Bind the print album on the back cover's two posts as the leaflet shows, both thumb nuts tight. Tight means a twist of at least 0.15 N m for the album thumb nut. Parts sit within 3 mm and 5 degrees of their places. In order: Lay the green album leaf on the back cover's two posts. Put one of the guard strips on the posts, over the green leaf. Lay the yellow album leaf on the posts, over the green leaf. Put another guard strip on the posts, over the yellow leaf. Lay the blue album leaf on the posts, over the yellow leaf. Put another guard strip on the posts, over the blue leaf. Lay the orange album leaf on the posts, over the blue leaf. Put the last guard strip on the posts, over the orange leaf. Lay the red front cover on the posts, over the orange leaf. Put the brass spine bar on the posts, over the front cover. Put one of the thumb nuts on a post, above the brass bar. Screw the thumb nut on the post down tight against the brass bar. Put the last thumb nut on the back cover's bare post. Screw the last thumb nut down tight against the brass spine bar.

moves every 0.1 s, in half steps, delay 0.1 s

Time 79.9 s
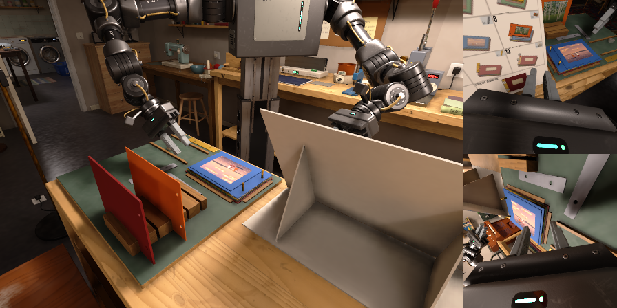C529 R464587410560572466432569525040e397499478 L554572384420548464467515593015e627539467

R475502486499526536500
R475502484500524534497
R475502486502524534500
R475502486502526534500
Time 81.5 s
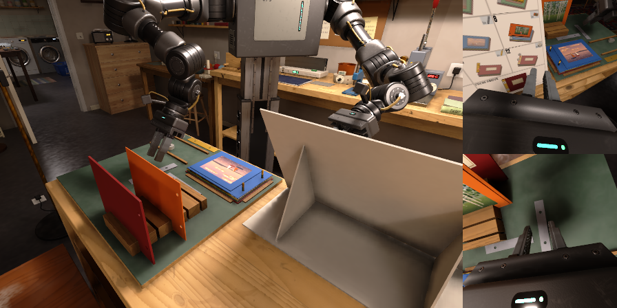C529 R445589401459581458431503573034e428497443 L554572384420548464467515593015e627539467

R498512502500502502500
hold
hold
hold
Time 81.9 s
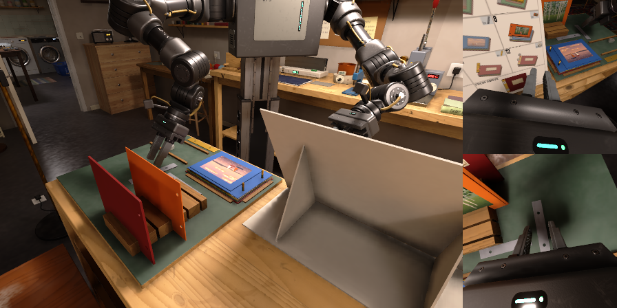C529 R444592401455580460434500575034e431497441 L554572384420548464467515593015e627539467

hold
R500510500
R500522500502500500500
R500534500
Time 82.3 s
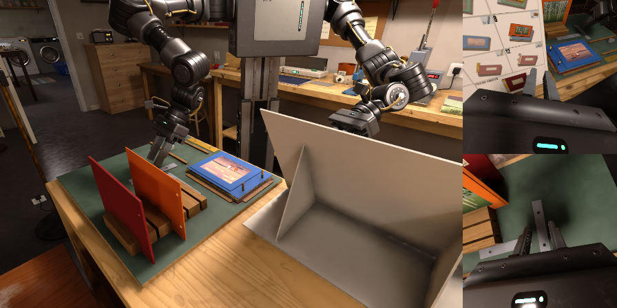C529 R444593401455580460434500575034e431498441 L555572384420548464467515593015e627539467

R500536500
R500528500
R500516500
R500506500500500498500
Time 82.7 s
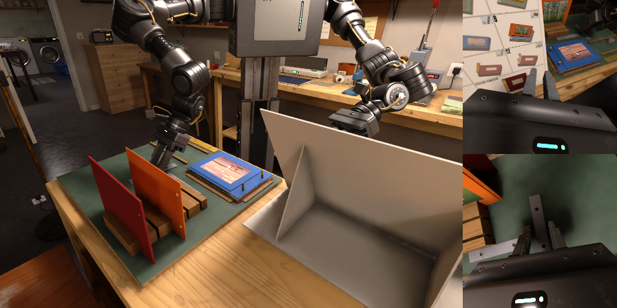C529 R444599400455580461434499575034e433502440 L555572383420548464467515593015e627539467

R500502500
hold
hold
R500502500500500500476
hold
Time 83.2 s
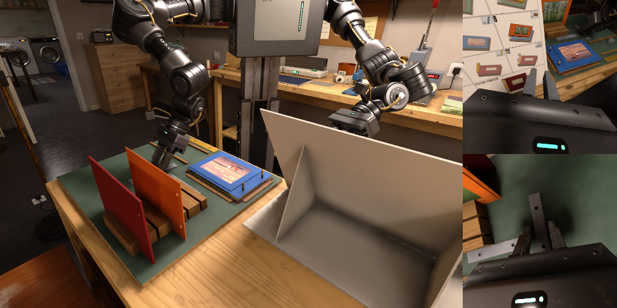C529 R444600400455580461434500575034e432502440 L555572384420548464467515593015e627539467

hold
hold
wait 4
R500494500
R502486500
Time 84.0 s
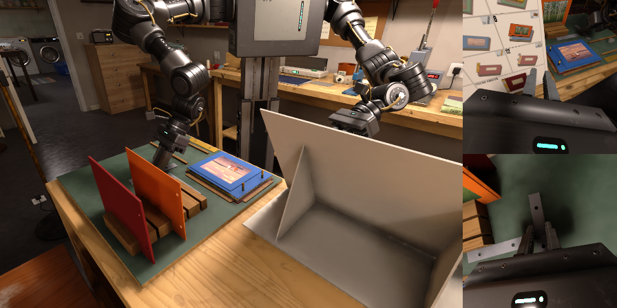C529 R445600400455580460434500575023e432502440 L555572384420548464467515593015e627539467

R512474497
R528466494
R555466488500498500500e546474471
R578470481e577466457
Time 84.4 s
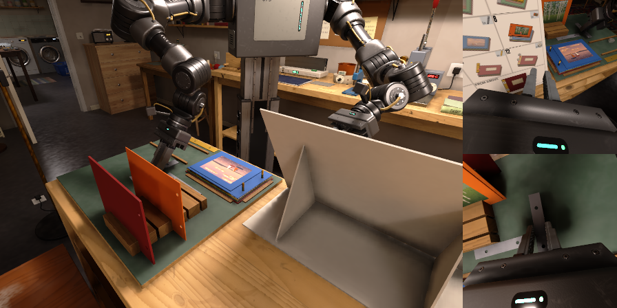C529 R447596400455580460434500575023e433500440 L554572384420548464467515593015e627539467

R596476477502496502500e599476455
R610482474e614476454
R614484474500496500500e617476462
R618484472500496500500e625472467
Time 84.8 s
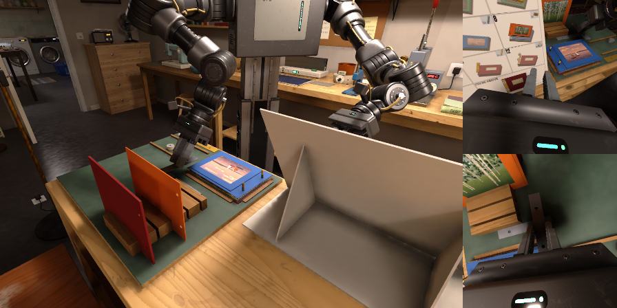C529 R464591396456580460432499573023e451495431 L555572383420548464467515593015e627539467

R616486474500494500500e616482478
R616484472e611490488
R616486472500494498500e601496493
R614488474
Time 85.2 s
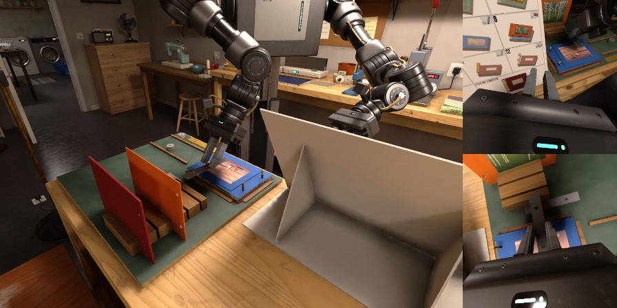C529 R487588390457580459430499571023e475491426 L555572384420548464467515593015e627539467

R606492473500494500500
R596494477
R574502481
R551510486498498498500
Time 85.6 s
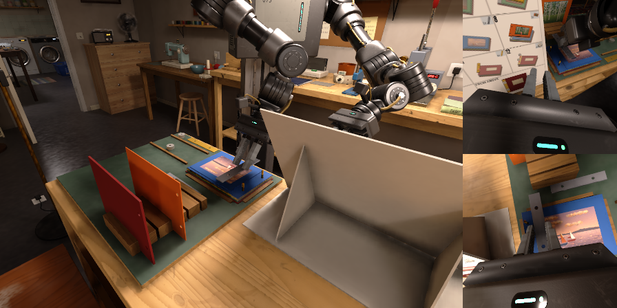C529 R506586385458581458428499569023e493492427 L555572383420548464467515593015e628540467

R527512490
R511510493
R502506496500500500500
hold
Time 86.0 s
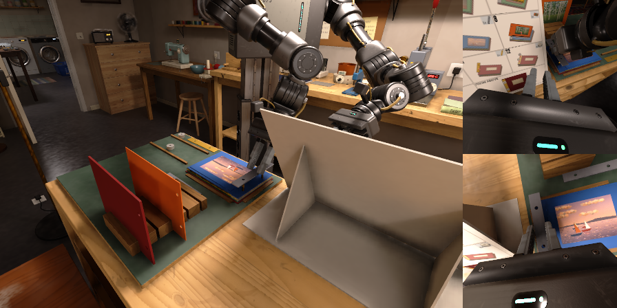C529 R516588383459581457427500569023e500495428 L555572383420548464467515593015e628540467

hold
hold
hold
hold
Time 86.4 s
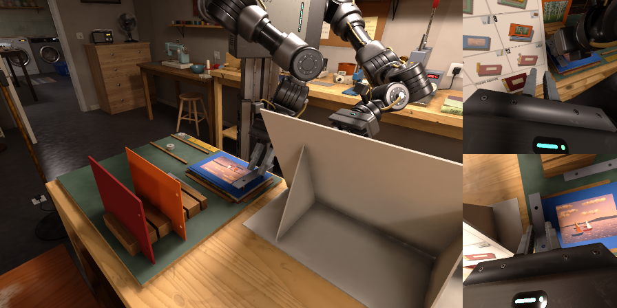C529 R516589382459581457427500569023e500495428 L555572384420548464467515593015e628540467

hold
R500502502
R500502504500498502500
R498502504
R498504502
R500508500
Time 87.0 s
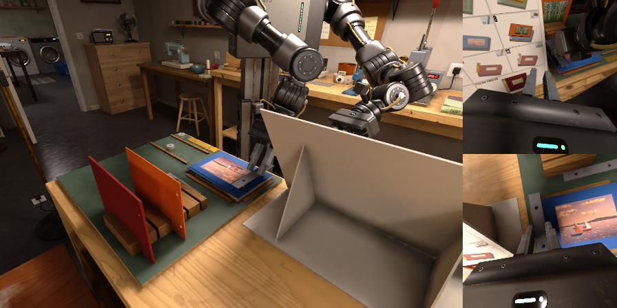C529 R516589383459580457427499568023e500496428 L555572384420548464467515593015e628540467

R500512500
R500512500
R500512500
R500512500
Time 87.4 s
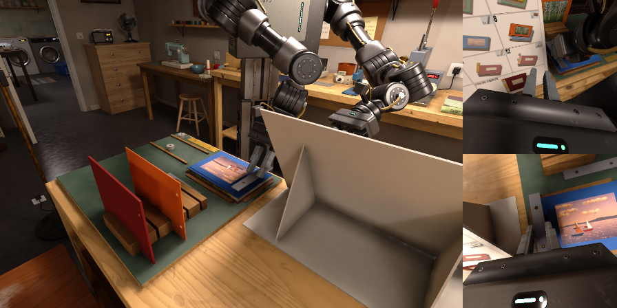C529 R516591383459580457427499568023e500497429 L555572383420548464467515593015e628540467

R502510502
R502506502
hold
R500502502
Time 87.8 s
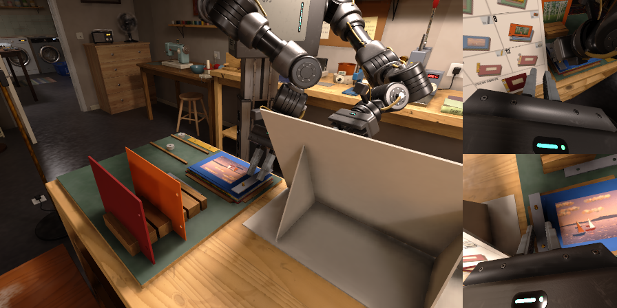C529 R516593383459580457427499568023e501499429 L555572383420548464467515593015e628540467

R498502502
R498502500
hold
R498502498
R500504498
R500508500
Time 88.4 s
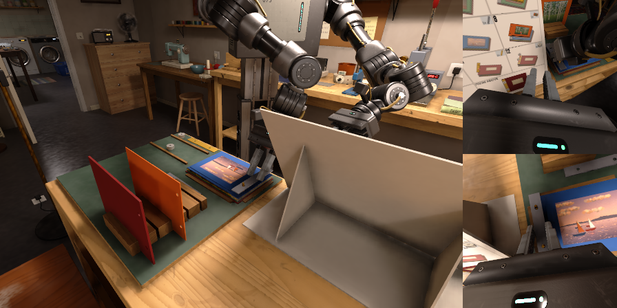C529 R516593383459580457427499568023e501499429 L555572384420548464467515593015e628540467

R500508500
R500506502
hold
hold
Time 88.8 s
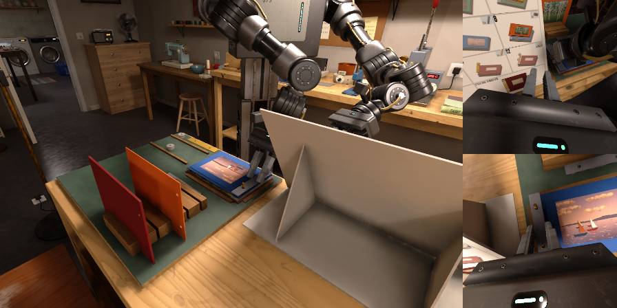C529 R516595383459580457427499568023e501500429 L555572384420548464467515593015e628540467

R500500500
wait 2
R500500500500500500510
R500500500500500500507
hold
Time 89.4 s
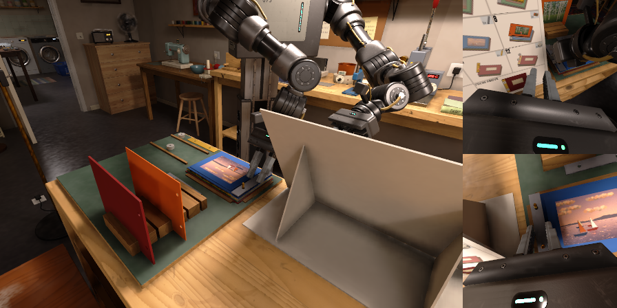C529 R516595383459580457427499568031e501500429 L555572384420548464467515593015e628540467

hold
hold
R500498500
R498492500500500500504
R498484500
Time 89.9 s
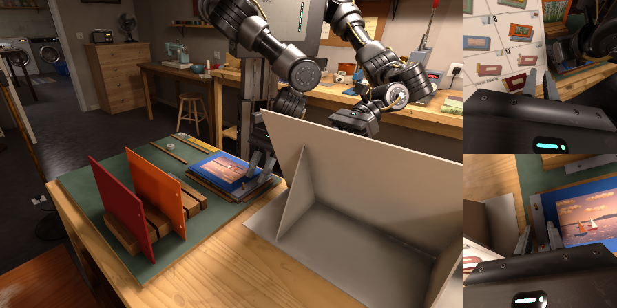C529 R516595383459580457427499568030e501500429 L555572384420548464467515593015e628540467

R490472501498496500503
R480462501498488500500
R464456497496480500496
R450452494494472500500
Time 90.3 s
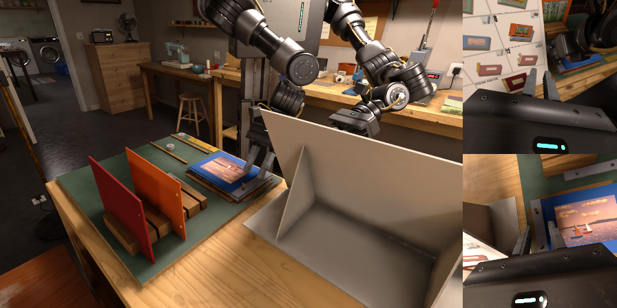C529 R514590383460580455424500565033e497496428 L555572383420548464467515593015e628540467

R438452496492466499497e402442491
R432454497492462499500e388444498
R430458499492462499497e365464508
R428464499492460499500e340490521
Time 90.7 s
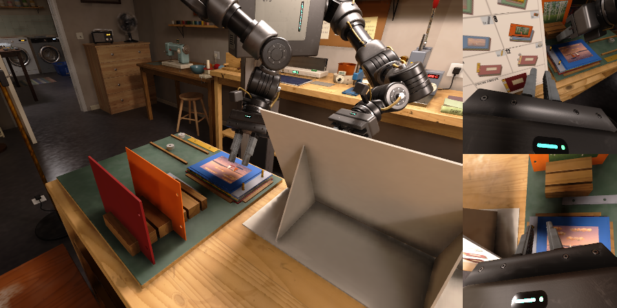C529 R505582382470578445414502550027e479485426 L555572383420548464467515593015e627539467

R426468497492460499500e325510536
R424472497490460499500e324510554
R422476498490460499500e322514576
R422476500490460499500e327520596
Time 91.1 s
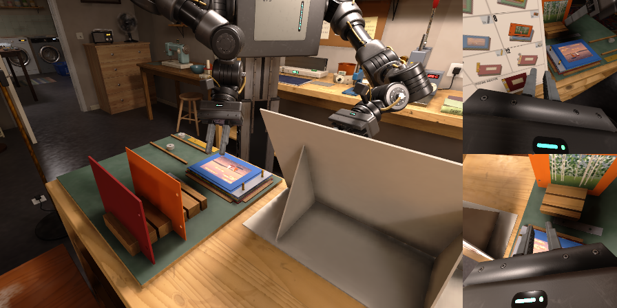C529 R489574381489574434403505522024e446484433 L555572383420548464467515593015e627539467

R422478500492460499500e342524605
R422480500492460499500
R424480501490458499500
R426478501490458499500e404526609 Le500498500
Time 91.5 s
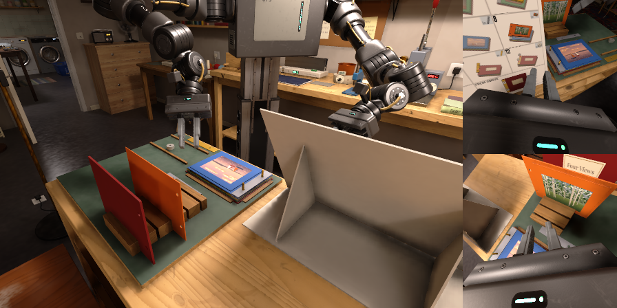C529 R473570382507570429400505495024e416488452 L554572384420548464467515593015e627539467

R424478501490458499500
R422480500490460499500
R422480502490460499500
R424480503490458499500
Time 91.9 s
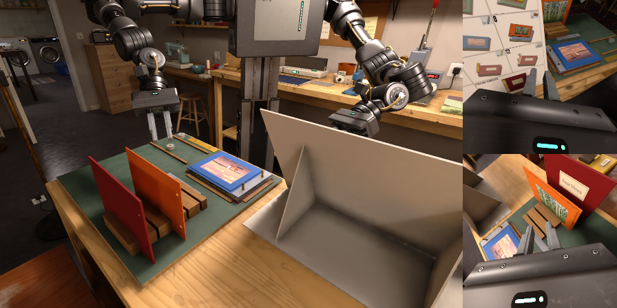C529 R458566382527566429405504468024e400492472 L554572384420548464467515593015e627539467

R424478503490458499500
R421480504490460499500
R430484503492462499500
R442490498494466500500
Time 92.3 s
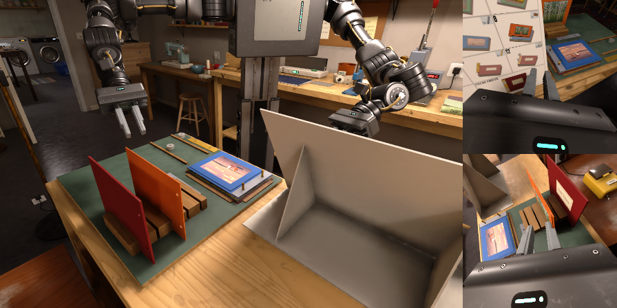C529 R442562382546561435418501443024e394492483 L554572384420548464467515593015e627539467

R461498491494472500500
R483506487496480500500
R499512486498488500500
R509514487
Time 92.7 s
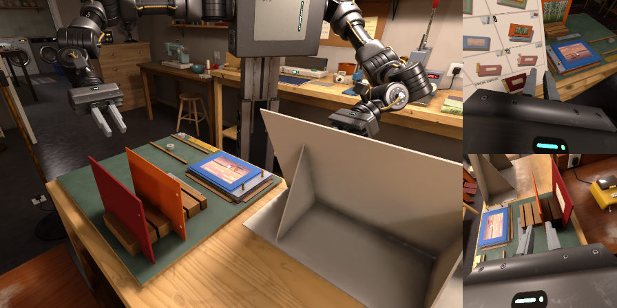C529 R433561381558558443431499428024e395493481 L554572384420548464467515593015e627539467

R509510491
R506504496
hold
hold
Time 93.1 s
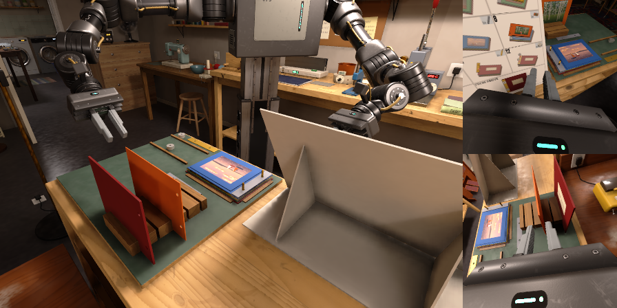C529 R435563379560558444432499426024e397493478 L554572384420548464467515593015e627539467

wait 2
R511510491
R521520481
R534534466
R541540459e534514446
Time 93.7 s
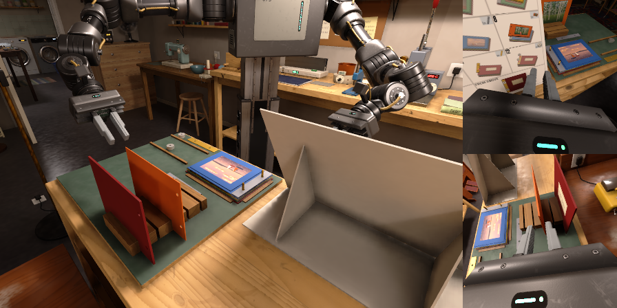C529 R436565378560558444432499426024e398494475 L554572384420548464467515593015e627539467

R541540461
R534532468498500500500
R524522480
R515512487
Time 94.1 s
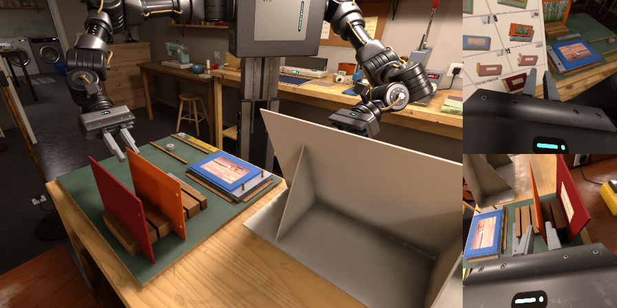C529 R444572370560558445432499426024e404498466 L555572383420548464467515593015e627539467

hold
hold
R500500500
R500500500500500500476
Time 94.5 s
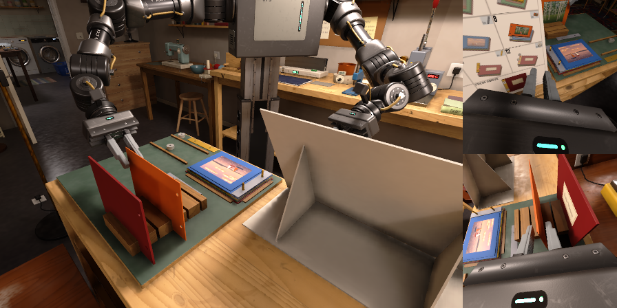C529 R446574368560557444432499426024e406499464 L554572384420548464467515593015e627539467

hold
hold
hold
hold
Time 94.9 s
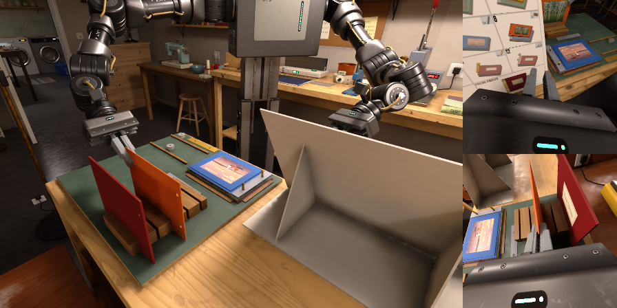C529 R446574368560557444432499426004e406499463 L554572384420548464467515593015e627539467

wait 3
R500492500
R500482502
R502466502
R502458504502502498500
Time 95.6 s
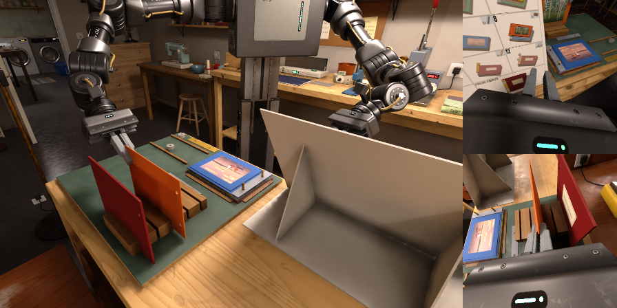C529 R446572368560558444432499426004e406498464 L554572383420548464467515593015e627539467

R507454509507502492500
R515458515513500489500
R521468522519500481500
R526478526526500478500
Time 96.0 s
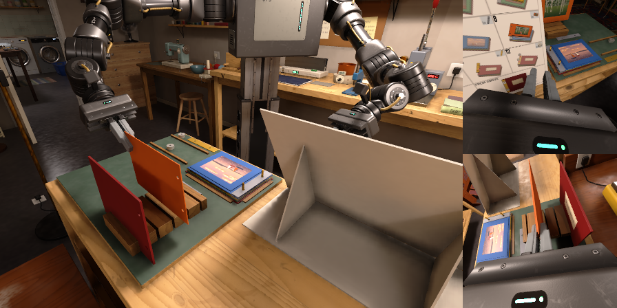C529 R447564370562558447432506427004e403494466 L554572383420548464467515593015e627539467

R528490530528502474500
R530494532530500474500
R530496532532500474500
R530494532532500474500
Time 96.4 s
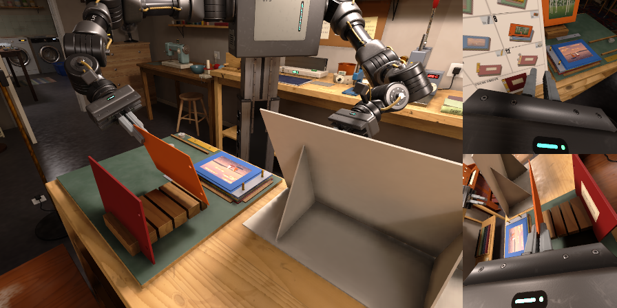C529 R453562376572556458435532431004e403494467 L554572383420548464467515593015e627539467

R530494532532502474500
R532492532530502472500
R530492534530502472500
R530492534530500472500
